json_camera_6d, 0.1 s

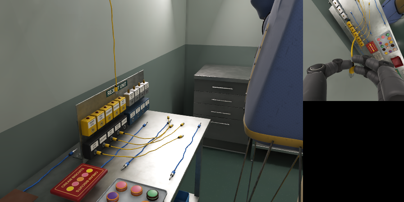R -210 -467 1031, -23 90 37, 47 44 -76, 0, tips 0 -15 159, 15 5 161, -15 12 161. Base. Camera 689, -2 -94 -35
{"arm": {"position": [-0.210, -0.467, 1.031], "rotation": [0.849, 0.000, 0.528, 0.474, 0.440, -0.763], "gripper": 0.000, "thumb": [0.000, -0.015, 0.159], "index": [0.015, 0.005, 0.161], "middle": [-0.015, 0.012, 0.161]}, "base": [0.000, 0.000, 0.000]}

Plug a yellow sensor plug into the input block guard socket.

{"arm": {"position": [-0.183, -0.429, 0.999], "rotation": [0.936, 0.065, 0.347, 0.294, 0.400, -0.868], "gripper": 0.000, "thumb": [0.000, -0.007, 0.154], "index": [0.015, -0.001, 0.157], "middle": [-0.015, 0.004, 0.157]}, "base": [0.000, 0.000, 0.000]}
